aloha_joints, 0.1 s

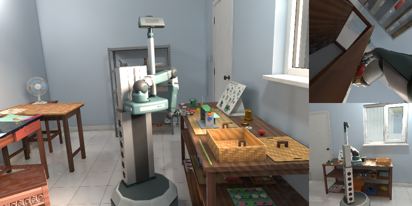R joints -101 70 121 -102 -90, -12 527 38, 43 90 0, -90 43 0, 46, tips 16 16 124, 25 75 125, 5 80 125. Torso joints 608. Base. Camera 1585 -710 543, -86 47 -20, 48 87 -5
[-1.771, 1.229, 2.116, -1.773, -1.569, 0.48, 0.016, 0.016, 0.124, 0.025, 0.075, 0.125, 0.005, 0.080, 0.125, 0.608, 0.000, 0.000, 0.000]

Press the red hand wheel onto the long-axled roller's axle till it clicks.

[-1.771, 1.202, 2.137, -1.767, -1.569, 0.31, 0.019, 0.054, 0.112, 0.022, 0.059, 0.122, 0.006, 0.056, 0.118, 0.608, 0.000, 0.000, 0.000]
